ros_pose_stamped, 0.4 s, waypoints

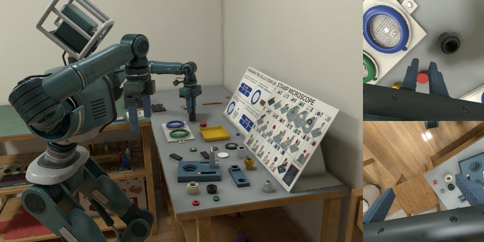R 343 -241 288, 0 -1 -100, 0 100 -1, 110. L 351 499 76, 0 -1 -100, 59 81 -1, 19. Base. Camera 659 -1148 616, -20 92 -33, 98 19 -5
right_pose: {position: {x: 0.3432, y: -0.2408, z: 0.2884}, orientation: {x: 0.000, y: -1.000, z: 0.003, w: 0.002}}
right_gripper: {position: 0.1100}
left_pose: {position: {x: 0.3513, y: 0.4991, z: 0.0762}, orientation: {x: 0.308, y: 0.951, z: -0.004, w: 0.003}}
left_gripper: {position: 0.0190}
base: {forward: 0.0000, left: 0.0000, turn_left: 0.000}

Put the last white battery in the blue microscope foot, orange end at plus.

right_pose: {position: {x: 0.3431, y: -0.2408, z: 0.2885}, orientation: {x: 0.000, y: -1.000, z: 0.003, w: 0.002}}
left_pose: {position: {x: 0.3250, y: 0.5904, z: 0.0781}, orientation: {x: 0.086, y: 0.996, z: -0.004, w: 0.005}}
